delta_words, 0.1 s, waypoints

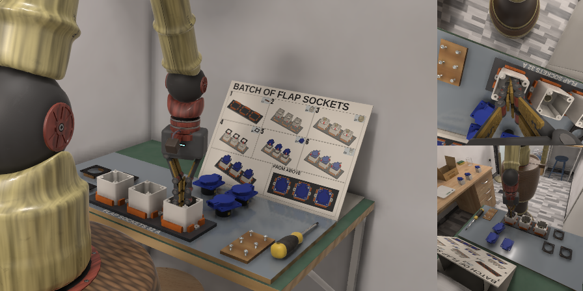R -56 495 1063, 0 100 0, -98 0 21, 0. Camera 559, 1 31 95, 100 -5 0

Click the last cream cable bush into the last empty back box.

R left 1 down 16 near 1 tipaway 0 open 1
